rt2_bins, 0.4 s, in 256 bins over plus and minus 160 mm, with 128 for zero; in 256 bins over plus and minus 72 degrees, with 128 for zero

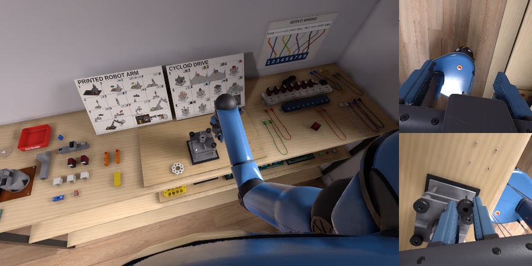R 526 -228 1008, 0 -1 -100, -88 -47 0, 24. L 102 548 1012, 0 1 -100, 100 -8 0, 94. Base. Head -15 57. Camera 98 -18 1758, 53 -14 -84, -26 -97 0

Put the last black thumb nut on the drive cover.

0 112 197 132 128 127 203 254 128 128 128 128 128 128 0 128 128 128 128 128
